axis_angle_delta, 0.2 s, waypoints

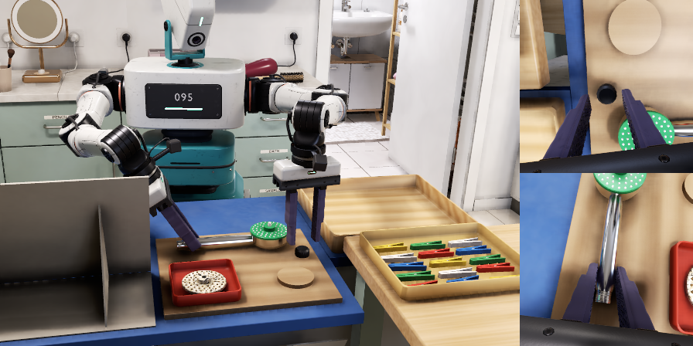R 595 50 35, -9 52 -85, 99 17 0, 25. L 616 282 56, -1 0 -100, 30 -95 0, 44. Base. Camera 1777 137 634, -93 4 -35, 4 100 2

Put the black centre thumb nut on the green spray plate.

right position: 0.0 0.0 -0.2; rotation: -0.90 0.23 -0.36 0.2; gripper: 0.0
left position: 0.1 0.0 0.0; rotation: 0.13 -0.58 -0.81 0.2
base: 0.0 0.0 0.0
